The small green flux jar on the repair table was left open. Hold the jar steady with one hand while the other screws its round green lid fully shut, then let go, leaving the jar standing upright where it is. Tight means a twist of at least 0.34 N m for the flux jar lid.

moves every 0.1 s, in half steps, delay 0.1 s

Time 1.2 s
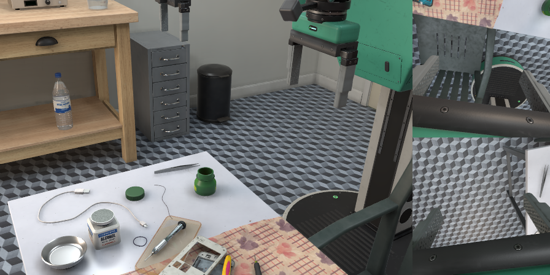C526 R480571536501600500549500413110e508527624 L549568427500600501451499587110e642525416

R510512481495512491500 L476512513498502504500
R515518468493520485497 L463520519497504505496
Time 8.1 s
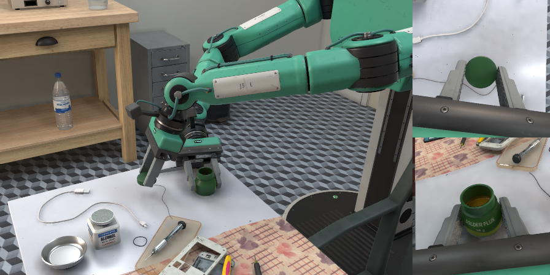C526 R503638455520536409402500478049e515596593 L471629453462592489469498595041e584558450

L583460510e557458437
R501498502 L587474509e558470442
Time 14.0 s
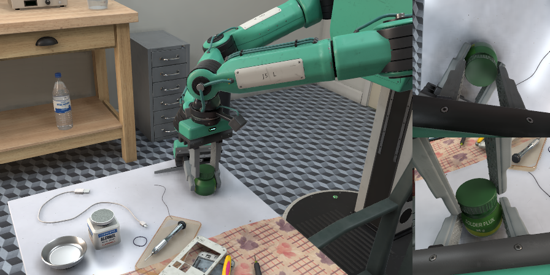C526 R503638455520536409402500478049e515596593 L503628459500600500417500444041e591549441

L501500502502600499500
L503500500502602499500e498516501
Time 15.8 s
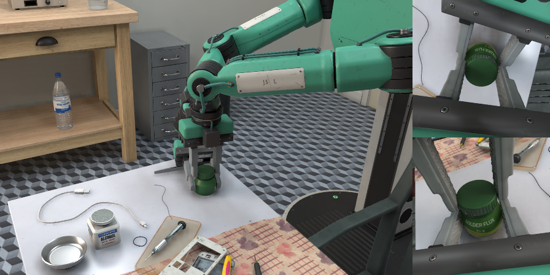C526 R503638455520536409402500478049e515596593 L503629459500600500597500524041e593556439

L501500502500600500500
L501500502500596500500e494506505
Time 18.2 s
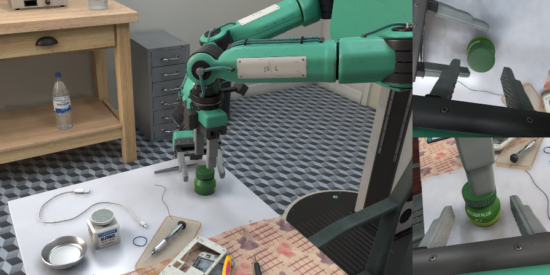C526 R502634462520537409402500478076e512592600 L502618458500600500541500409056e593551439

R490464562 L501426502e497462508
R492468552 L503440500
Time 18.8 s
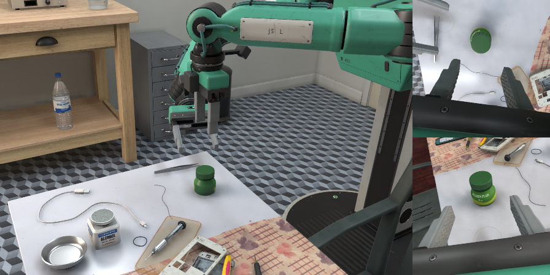C526 R498625478520537409402500478076e508585617 L502599459500600500541500409056e594542439

hold
hold
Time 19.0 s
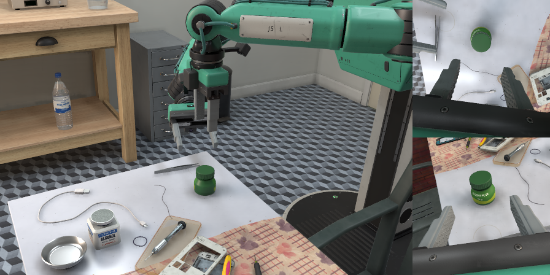C526 R498624479520537409402500478076e508585618 L502598459500600500541500409056e594541439

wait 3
L504498499
hold
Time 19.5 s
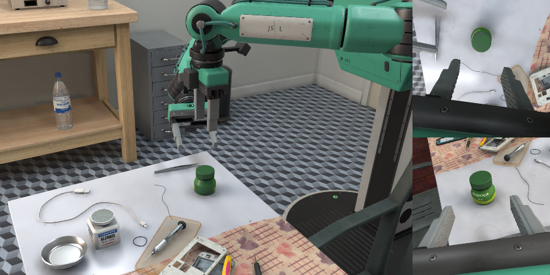C526 R498624479520536409402500478076e508585618 L502598459500600500541500409056e594541439

L504498499
hold
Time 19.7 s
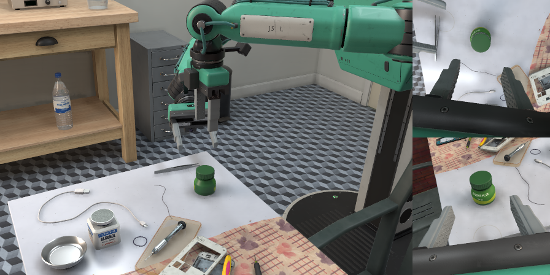C526 R498624479520537409402500478076e508585618 L502598459500600500541500409056e594541439

hold
hold
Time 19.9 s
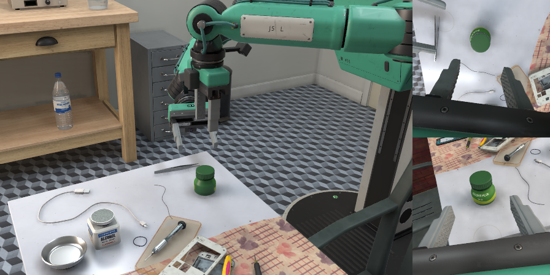C526 R498624479520537409402500478076e508585618 L503598458500600500541500409056e594541439

hold
hold
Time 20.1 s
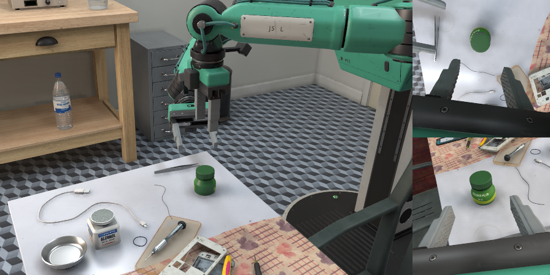C526 R498624479520537409402500478076e508585618 L503598458500600500541500409056e594541439

hold
hold
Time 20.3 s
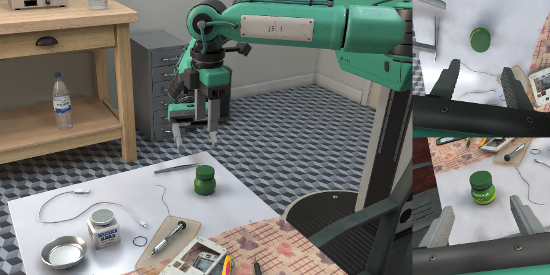C526 R498624479520537409402500478076e508585618 L503598458500600500541500409056e594541439

hold
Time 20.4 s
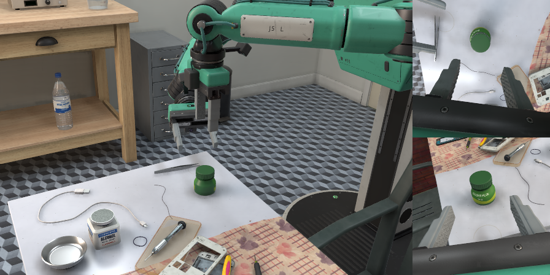C526 R498624479520537409402500478076e508585618 L503598458500600500541500409056e594541439

R503498500
done
